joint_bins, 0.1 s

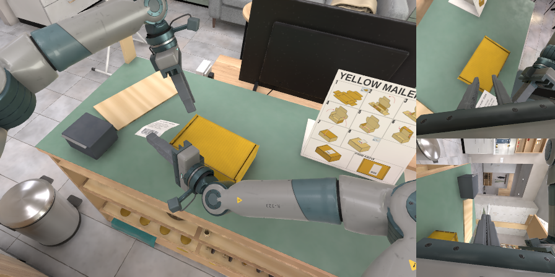R joints 109 27 -125 122 -33 -36 49, 618 99 966, 50 86 -12, 14 6 99, 0. L joints 110 13 -99 50 130 -89 -29, 731 25 1014, -12 -39 -91, -91 -33 26, 36. Torso joints 542. Base. Camera 269 -129 1490, 60 13 -79, 25 -97 4

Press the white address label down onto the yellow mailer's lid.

123 143 132 126 115 140 134 0 128 119 128 115 122 122 101 72 129 128 128 128
